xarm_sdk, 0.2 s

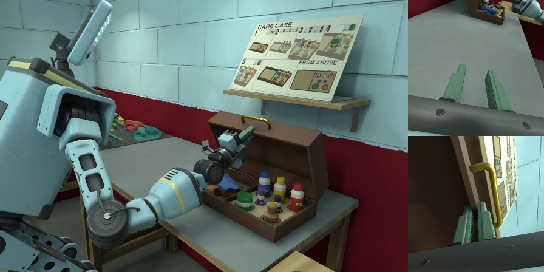R 512 -564 252, 89 -3 46, -46 1 89, 8. L 477 281 123, 12 -95 -28, -99 -12 -1, 31. Base. Camera -247 -1131 477, 67 70 -25, 72 -69 3
right.set_servo_cartesian([512.2, -564.2, 251.9, 62.7, -0.1, 88.0])
right.set_gripper_position(59)
left.set_servo_cartesian([476.6, 280.8, 123.4, -177.3, -73.8, -85.7])
left.set_gripper_position(239)
base.move(0.0, 0.0, 0.0)

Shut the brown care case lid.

right.set_servo_cartesian([501.9, -561.8, 246.3, 59.0, -0.1, 88.0])
right.set_gripper_position(1)
left.set_servo_cartesian([476.8, 281.2, 123.1, -177.5, -73.8, -85.5])
